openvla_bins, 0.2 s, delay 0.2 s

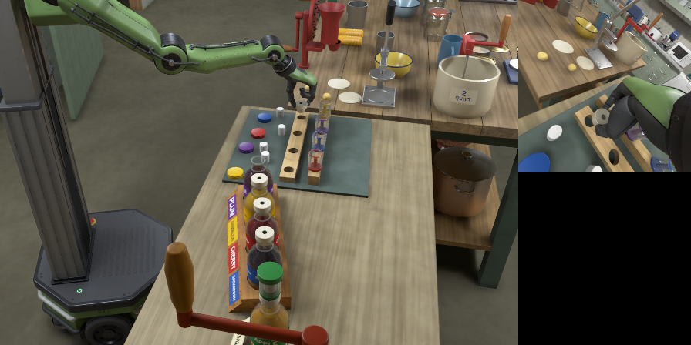R 132 -217 1743, 1 81 59, 96 -17 22, 18, tips 15 23 124, 16 68 125, 6 43 68, -10 41 61. Base. Camera 941, -1 -81 -59

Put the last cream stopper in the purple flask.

117 139 95 128 144 139 8 128 128 128 128 128 128 128 128 127 128 129 127 128 128 128
